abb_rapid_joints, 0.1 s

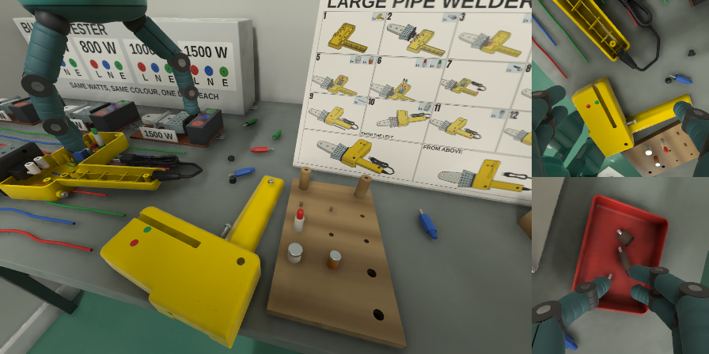R joints 91 83 -112 94 -101 40 -70, 513 -468 55, 34 -13 -93, 29 -93 23, 20, tips 0 -19 145, 12 18 146, -12 18 147. L joints 90 74 -82 123 -86 78 31, 375 215 150, -1 0 -100, 80 -60 0, 110, tips 0 64 146, 12 -63 147, -12 -63 147. Torso joints 482. Base. Head 14 40. Camera 191 20 247, 75 18 -64, 23 -97 0
T_ROB_R: MoveAbsJ [90.6,82.6,-111.9,94.1,-101.2,40.2,-69.7], vmax, fine, tool0;
T_ROB_R: g_MoveTo 20.0;
T_ROB_R: Set_thumb [0.0,-19.4,145.3];
T_ROB_R: Set_index [11.5,17.6,146.3];
T_ROB_R: Set_middle [-11.5,17.7,146.8];
T_ROB_L: MoveAbsJ [90.4,73.7,-81.7,123.2,-85.8,77.9,31.0], vmax, fine, tool0;
T_ROB_L: g_MoveTo 109.8;
T_ROB_L: Set_thumb [0.0,64.1,145.6];
T_ROB_L: Set_index [11.5,-62.7,146.6];
T_ROB_L: Set_middle [-11.5,-63.0,146.9];
Set_torso [481.9];
Set_base [0.0,0.0,0.0];
Set_head [13.6,39.9];

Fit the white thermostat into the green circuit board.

T_ROB_R: MoveAbsJ [93.5,85.9,-110.4,96.2,-97.8,44.2,-71.6], vmax, fine, tool0;
T_ROB_R: g_MoveTo 21.0;
T_ROB_R: Set_thumb [0.0,-19.7,145.3];
T_ROB_R: Set_index [11.5,18.6,146.3];
T_ROB_R: Set_middle [-11.5,18.0,146.0];
T_ROB_L: g_MoveTo 109.4;
T_ROB_L: Set_thumb [0.0,63.6,145.4];
T_ROB_L: Set_index [11.5,-63.3,147.2];
T_ROB_L: Set_middle [-11.5,-63.3,146.9];
Set_base [-0.1,0.2,0.0];
